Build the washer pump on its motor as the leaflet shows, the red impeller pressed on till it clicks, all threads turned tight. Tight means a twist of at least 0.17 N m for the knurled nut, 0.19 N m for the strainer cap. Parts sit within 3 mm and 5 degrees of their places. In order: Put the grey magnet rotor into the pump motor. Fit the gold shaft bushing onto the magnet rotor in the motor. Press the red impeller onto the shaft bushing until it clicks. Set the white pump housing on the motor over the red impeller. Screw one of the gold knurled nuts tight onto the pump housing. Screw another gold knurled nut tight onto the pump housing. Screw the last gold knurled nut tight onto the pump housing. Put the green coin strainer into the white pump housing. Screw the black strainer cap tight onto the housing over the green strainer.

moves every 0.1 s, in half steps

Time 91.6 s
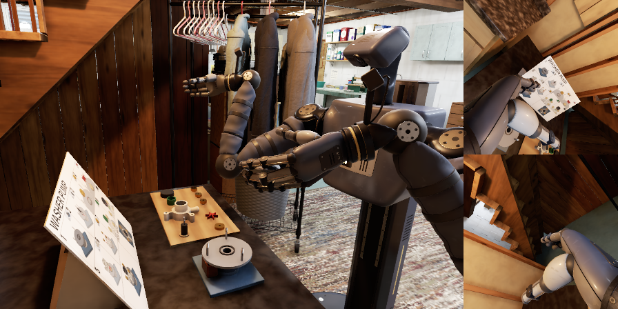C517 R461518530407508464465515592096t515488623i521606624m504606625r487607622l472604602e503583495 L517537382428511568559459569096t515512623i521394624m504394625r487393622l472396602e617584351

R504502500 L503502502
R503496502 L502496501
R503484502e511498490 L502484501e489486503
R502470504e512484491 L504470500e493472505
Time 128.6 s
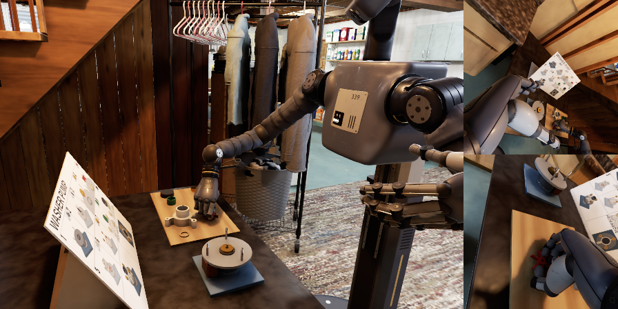C517 R486627478500600500490500401008t517529606i518562608m506543575r490540566l479540560e534573565 L559535351450511586576459550096t515512623i521394624m504394625r487393622l472396602e639578364

Rt500504500i501495500
Rt500501499i500499499
Rt501504498i501497498m500500498r500500498l500500498
Rt501507496i501494496m500500497r500500497
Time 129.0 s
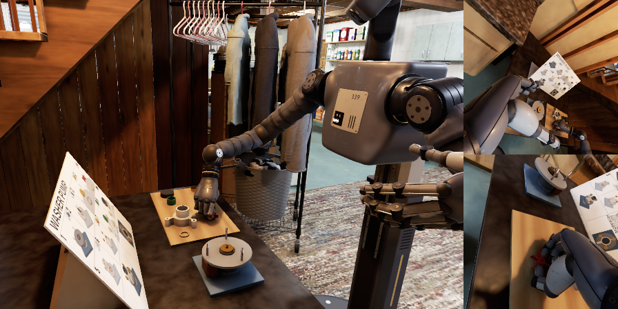C517 R486627478500600500490500401007t517531606i518561608m506543573r490540565l479540559e534573565 L559535351450511586576459550096t515512623i521394624m504394625r487393622l472396602e639578364

Ri501493496m500500497r500500497l501500497
R500496500t501508497i501491496m500500497r500500497
R501480498t501507497m500500497r500500497l501501498
R501458494m500500497r500500497l500500498
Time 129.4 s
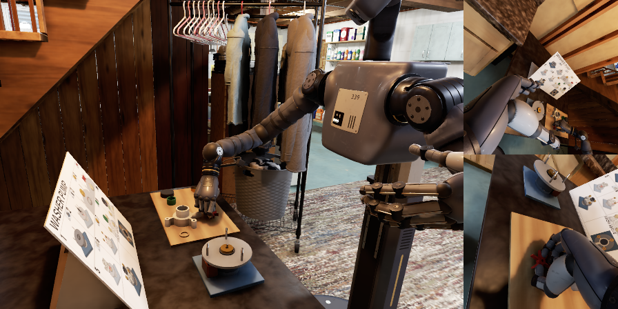C517 R486624478500600500490500401006t518531606i518561608m507543569r490540561l479540556e534572565 L559535351450511586576459550096t515512623i521394624m504394625r487393622l472396602e639578364

R504438477500504500500t501508497m500500497r500500497l500500498
R508426454502508501500
R515430427501510498500m500500497r500501497l500501498
R521442408501512498500
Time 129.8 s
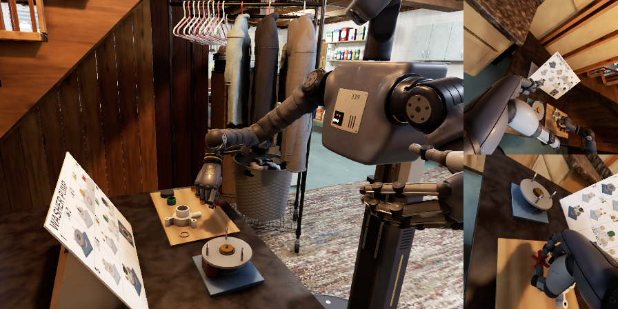C517 R488610469500600500485500401006t518531607i518561608m507543567r490540559l479540554e529572561 L560535351450511586576459550096t515512623i521394624m504394625r487393622l472396602e639578364

R522456399500514500500m500500497l500501498
R522462395500516500500
R522466395500518500500m500501498r499501499l500501498
R522466395499518502500
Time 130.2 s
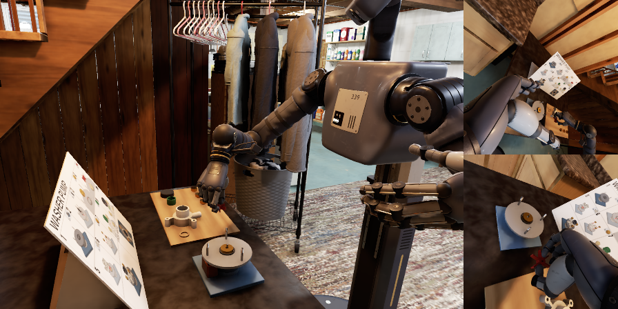C517 R493602446501600500473501404006t518531607i518561608m507544564r490541557l478541552e523575541 L559535351450511586576459550096t515512623i521394624m504394625r487393622l472396602e639578364

R523468393499518502500
R525474394500518500500m500501500r500502499
R524488400500518500500
R520504410499516502500
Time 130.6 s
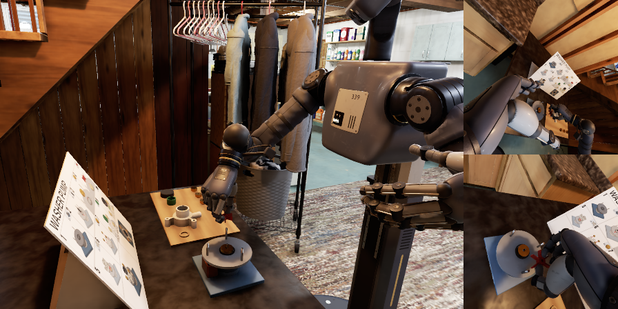C517 R499597420501600500458501409007t517531607i518561608m507545563r490543556l478542551e521576518 L559535350450511586576459550096t515512623i521394624m504394625r487393622l472396602e639578364

R514528436499514502500
R507544465499514502500
R504544486500512500500
R502534497500510500500
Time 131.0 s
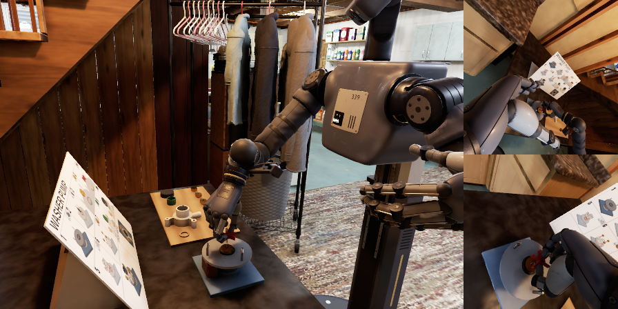C517 R500605413501600501450501414007t517531607i518561608m507545563r490543556l478542551e525579510 L559535351450511586576459550096t515512623i521394624m504394625r487393622l472396602e639578364

R500518500
hold
hold
R501500503
R499504502
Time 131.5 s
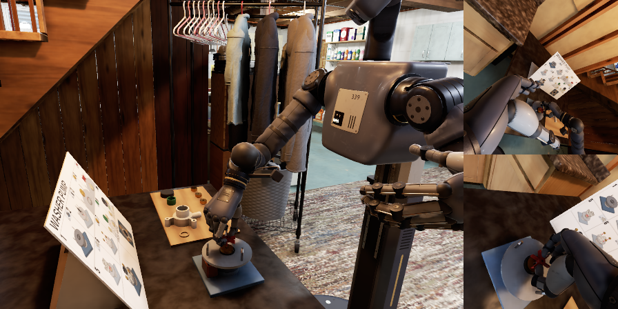C517 R500607413500600500448500414007t517531607i518561608m507545563r490543556l478542551e526580510 L559535351450511586576459550096t515512623i521394624m504394625r487393622l472396602e639578364

R499506502
R499508502
R500508500
R500508500
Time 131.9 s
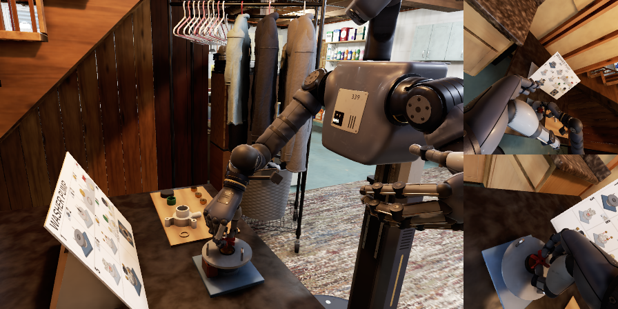C517 R500608413500600500448501414007t517531607i518561608m507545563r490543556l478542551e526580510 L559535351450511586576459550096t515512623i521394624m504394625r487393622l472396602e639578364

R500508500
R499512502
R499514502500500500500
R500510500
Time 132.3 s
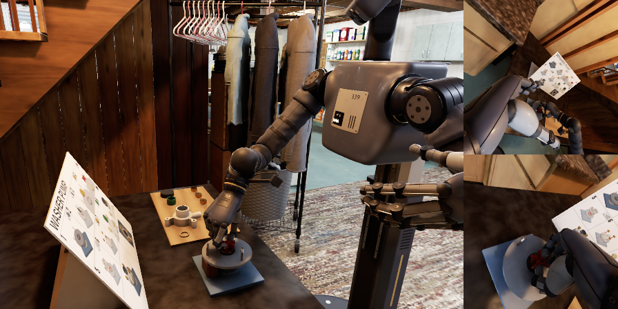C517 R500610413500600500449500414007t518531607i518561608m507545563r490543556l478542551e527581511 L560535351450511586576459550096t515512623i521394624m504394625r487393622l472396602e639578364

R500508500
R502506501
hold
hold
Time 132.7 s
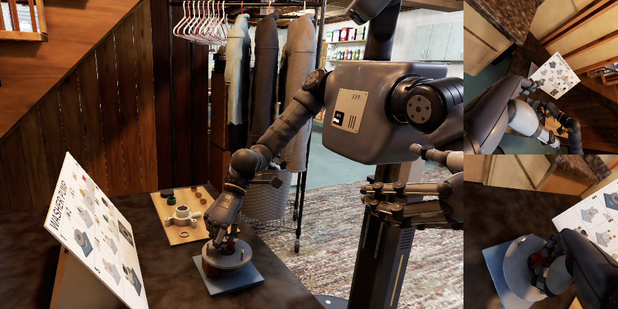C517 R500611413500600500449500414007t517531607i518561608m507545563r490543556l478542551e527581511 L560535351450511586576459550096t515512623i521394624m504394625r487393622l472396602e639578364

R499512502
R499518502
R501522503
R501528503
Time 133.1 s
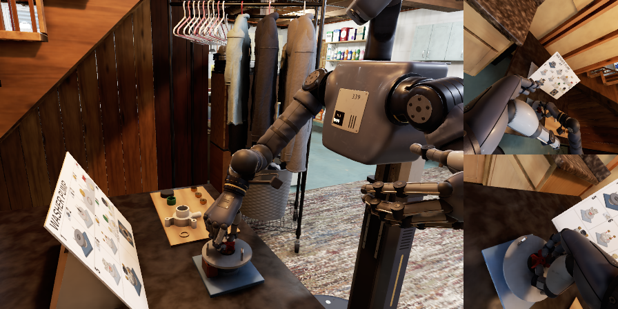C517 R500611413499600499449499414007t518531606i518561607m507545563r490543556l478542551e527581511 L560534351450511586576459550096t515512623i521394624m504394625r487393622l472396602e639578365

R499532502
R501532503
R501532503
hold
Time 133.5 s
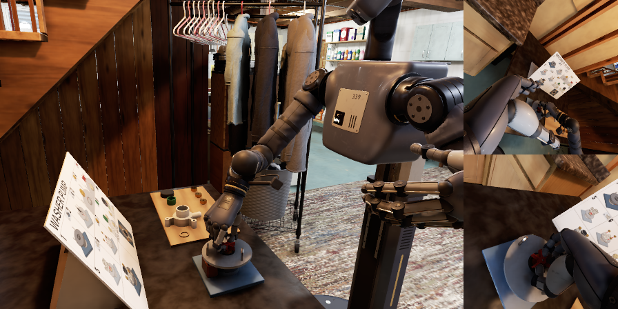C517 R500612413499600498449498414007t518531605i518562606m507545563r490543556l478542551e528582511 L560534351450511586576459550096t515512623i521394624m504394625r487393622l472396602e639578365

R499526502
R499520502
R499512502
R499508502
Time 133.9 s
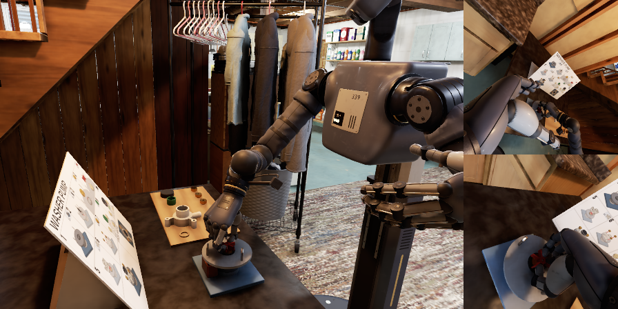C517 R500611413500600499449499414007t518531606i518562607m507545563r490543556l478542551e528582511 L560535351450511586576459550096t515512623i521394624m504394625r487393622l472396602e639578365

R501506503
hold
hold
R500500500500500500500
hold
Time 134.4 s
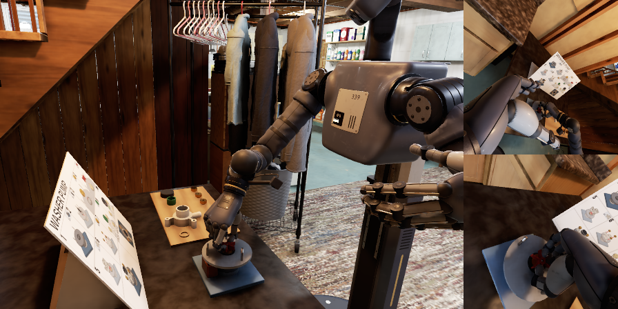C517 R500611413500600500449500414007t517531607i518561608m507545563r490543556l478542551e527581511 L560535351450511586576459550096t515512623i521394624m504394625r487393622l472396602e639578364

hold
hold
Rt501507497i502492497
R499504502t500503499i500497499
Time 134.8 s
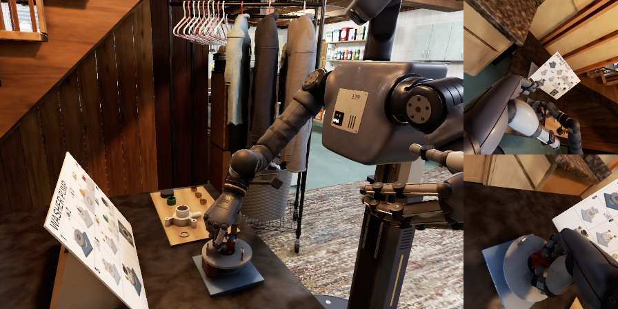C517 R500611413500600499449499414007t517531607i518561608m507545563r490543556l478542551e527581511 L560535351450511586576459550096t515512623i521394624m504394625r487393622l472396602e639578364

R499508502t500499500i500501500
Rt500498500i499502500
Rt500496501i499503500
R499506502t500495500i500504500
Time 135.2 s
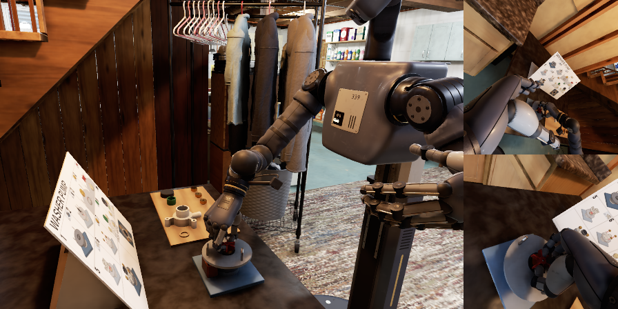C517 R500612413500600499449499414009t517530606i518562607m507545563r490543556l478542551e528582511 L560535351450511586576459550096t515512623i521394624m504394625r487393622l472396602e639578364

Rt499493502i499508501m500499504r500498504l500499503
Rt499493502i499508501m500500506r500499503
Rt500495501i499507501m500500506r500498507l501498506
Rt500500499i499506501m500500506r500499504l500499503
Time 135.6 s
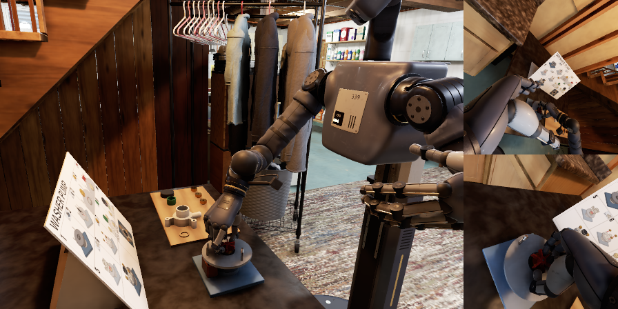C517 R500612413500600499449499414020t517522608i517570608m507545569r490542560l478540554e528582511 L560535351450511586576459550096t515512623i521394624m504394625r487393622l472396602e639578364

Rt500502499i500501500m500499505r500500504l501498503
Ri500498500r500500502l501499503
Ri500497500m500499502r500500502
R500492500r500500502
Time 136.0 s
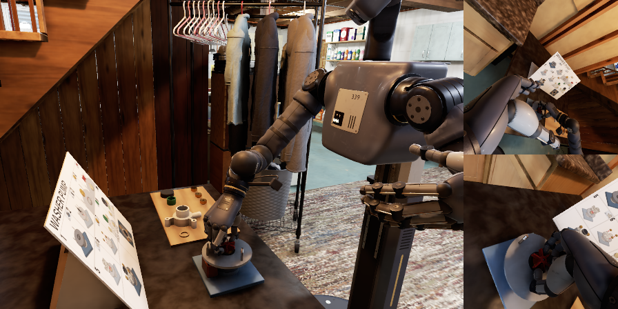C517 R500612413500600500449500414018t517524607i517570608m507544574r490541564l479539558e528582511 L559535351450511586576459550096t515512623i521394624m504394625r487393622l472396602e639578364

R500482500i500499500r500500501l500500501
R500466500r500499501
R500456500
R500454500
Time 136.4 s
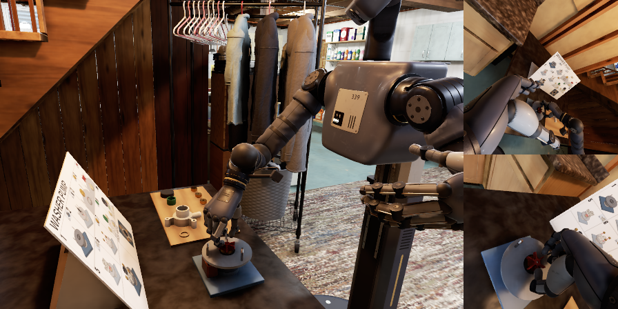C517 R500606413500600499449499414017t517524607i517569608m507543574r490540566l479539559e526580510 L559535351450511586576459550096t515512623i521394624m504394625r487393622l472396602e639578364

R500458500
R500474500501500498500
R500490500
hold
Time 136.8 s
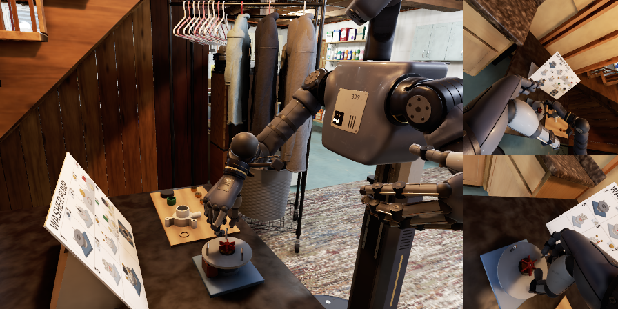C517 R500600413500600500449500414017t517524607i517569608m507543574r490540566l479539559e524578509 L559535351450511586576459550096t515512623i521394624m504394625r487393622l472396602e639578364

hold
Ri500500501
Rt501496506i499506508
Rt502485515i498519516
Rt501474516i498530514
Rt498472510i500524507
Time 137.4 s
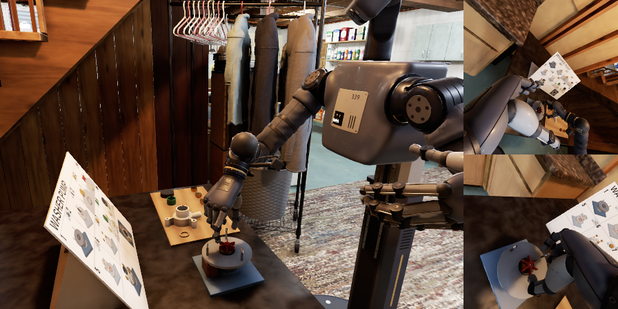C517 R500600413500600500449500414042t518510621i514590624m507543574r490540566l479539559e524578509 L559535351450511586576459550096t515512623i521394624m504394625r487393622l472396602e639578364

Rt498480502
Rt498490499i501506499
Rt499495499
hold
hold
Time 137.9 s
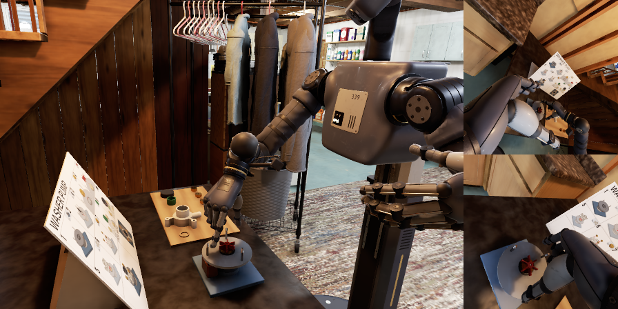C517 R500600413500600500449500414070t515488623i516604624m507543574r490540566l479539559e524578509 L559535351450511586576459550096t515512623i521394624m504394625r487393622l472396602e639578364

hold
R497484505t500512501i500493501
R491468516t500516501i500488501
R474470540495506493500t499514500i499489500
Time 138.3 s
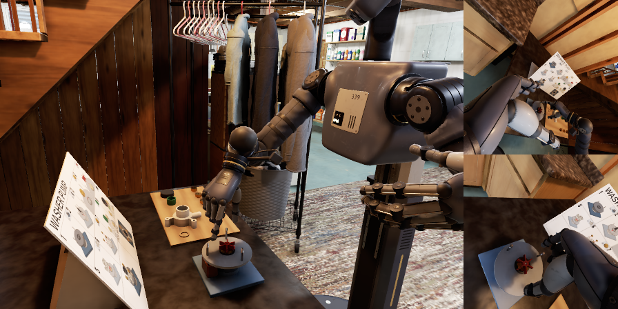C517 R499595415501600499448500414052t516501624i515593627m507543574r490540566l479539559e523577509 L560535350450511586576459550096t515512623i521394624m504394625r487393622l472396602e639578364

R458484568490512485500t499512500i499493499
R445496586485516478500i500491499
R441504593482520475500t500504500i500499500
R442510596480522474500t501508500i501495500m500500499r500500499l500501499
